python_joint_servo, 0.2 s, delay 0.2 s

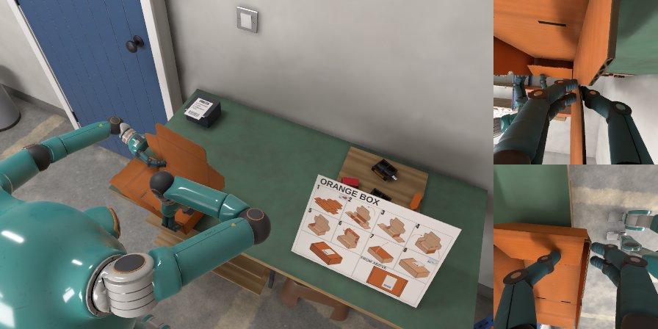R joints 75 46 -73 123 -115 90 92, 359 -93 75, 10 -2 -99, -99 1 -10, 44, tips 0 -31 145, 12 30 147, -12 30 146. L joints 55 39 -41 58 -51 73 -3, 529 87 88, -9 -94 -33, 100 -8 -4, 0, tips 0 10 144, 12 -3 146, -12 -4 145. Torso joints 467. Base. Camera -98 -562 1161, 56 27 -79, 44 -90 1
right.servo_j([1.306, 0.809, -1.272, 2.154, -1.999, 1.568, 1.613])
right.gripper.move(0.044)
right.move_thumb(0.000, -0.031, 0.145)
right.move_index(0.012, 0.030, 0.147)
right.move_middle(-0.012, 0.030, 0.146)
left.servo_j([0.962, 0.678, -0.716, 1.005, -0.883, 1.272, -0.048])
left.gripper.move(0.000)
left.move_thumb(0.000, 0.010, 0.144)
left.move_index(0.012, -0.003, 0.146)
left.move_middle(-0.012, -0.004, 0.145)
torso.move(0.467)
base.move(0.000, 0.000, 0.000)

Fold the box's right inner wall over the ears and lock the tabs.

right.servo_j([1.387, 0.738, -1.251, 1.812, -1.576, 1.677, 0.999])
right.gripper.move(0.041)
right.move_thumb(0.000, -0.028, 0.145)
right.move_index(0.012, 0.029, 0.147)
left.servo_j([0.961, 0.679, -0.717, 1.006, -0.885, 1.270, -0.046])
left.move_thumb(0.000, -0.013, 0.131)
left.move_index(0.012, 0.018, 0.134)
left.move_middle(-0.012, 0.013, 0.136)
